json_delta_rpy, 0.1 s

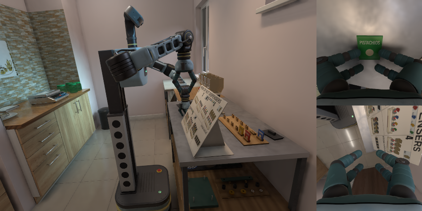R 322 -369 321, 0 0 -100, 97 -25 0, 29, tips 19 -23 131, 19 23 131, -19 23 131, -19 -23 131. L 389 54 -5, 0 0 -100, 39 -92 0, 32, tips 19 24 109, 19 -23 109, -19 -20 107, -19 19 108. Base. Camera 196 -1145 494, -1 95 -30, 100 -2 -9

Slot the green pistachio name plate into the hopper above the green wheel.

{"right": {"grip": 0.27}, "left": {"position": {"x": -0.1, "y": -0.4, "z": 4.2}, "grip": 0.15}}
